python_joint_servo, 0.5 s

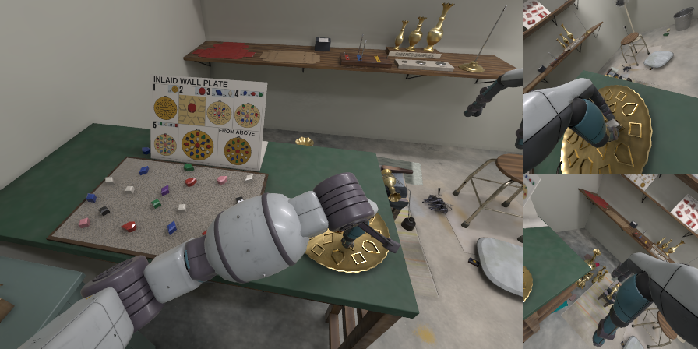R joints 55 91 -21 102 -95 64 -167, 643 -613 1140, 0 0 -100, 100 0 0, 119, tips 21 -13 152, 30 130 154, 6 130 155. L joints 71 6 -69 110 27 -85 36, 537 -278 893, 1 0 -100, -69 72 -1, 7, tips 22 -37 153, 24 -74 155, 9 -56 78. Torso joints 467. Base. Camera 206 -9 1434, 74 -8 -67, -11 -99 0
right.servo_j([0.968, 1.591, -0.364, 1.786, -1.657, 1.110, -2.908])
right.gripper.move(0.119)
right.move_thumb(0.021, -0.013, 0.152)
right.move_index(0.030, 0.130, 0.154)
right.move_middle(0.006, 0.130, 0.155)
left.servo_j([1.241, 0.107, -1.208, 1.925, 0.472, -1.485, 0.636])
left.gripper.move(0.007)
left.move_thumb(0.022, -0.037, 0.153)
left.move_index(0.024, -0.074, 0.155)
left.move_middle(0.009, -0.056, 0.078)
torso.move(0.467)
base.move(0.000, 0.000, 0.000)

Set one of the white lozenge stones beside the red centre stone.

left.servo_j([1.235, 0.110, -1.211, 1.923, 0.467, -1.476, 0.635])
left.gripper.move(0.000)
left.move_thumb(0.022, -0.038, 0.153)
left.move_index(0.024, -0.073, 0.154)
left.move_middle(0.009, -0.056, 0.079)
